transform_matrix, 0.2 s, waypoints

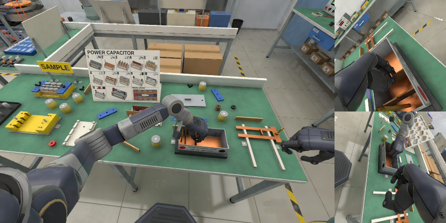R 333 -378 208, 0 0 -100, 41 91 0, 13, tips 17 27 106, 17 66 108, 6 44 74, -10 40 66, -22 40 59. L 448 -94 55, 2 -4 -100, 3 100 -4, 0, tips 15 -40 124, 24 -53 125, 6 -52 125, -10 -43 56, -22 -42 51. Base. Head 6 50. Camera 110 7 647, 64 7 -77, 11 -99 0
right matrix: -0.910 0.414 0.002 0.333 0.414 0.910 0.001 -0.378 -0.001 0.001 -1.000 0.208; gripper: 0.013; thumb: 0.017 0.027 0.106; index: 0.017 0.066 0.108; middle: 0.006 0.044 0.074; ring: -0.010 0.040 0.066; little: -0.022 0.040 0.059
left matrix: -0.999 0.028 0.015 0.448 0.027 0.999 -0.037 -0.094 -0.016 -0.037 -0.999 0.055; gripper: 0.000; thumb: 0.015 -0.040 0.124; index: 0.024 -0.053 0.125; middle: 0.006 -0.052 0.125; ring: -0.010 -0.043 0.056; little: -0.022 -0.042 0.051
base: 0.000 0.000 0.000
head: 0.110 0.874

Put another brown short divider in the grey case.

right matrix: -0.910 0.414 0.001 0.333 0.414 0.910 0.001 -0.378 -0.001 0.001 -1.000 0.208; thumb: 0.018 0.027 0.106; index: 0.018 0.066 0.107; ring: -0.010 0.040 0.065; little: -0.021 0.040 0.059
left matrix: -0.999 0.028 0.016 0.448 0.028 0.999 -0.037 -0.094 -0.017 -0.037 -0.999 0.056; thumb: 0.015 -0.054 0.118; index: 0.022 -0.046 0.122; middle: 0.005 -0.043 0.121; little: -0.021 -0.042 0.051
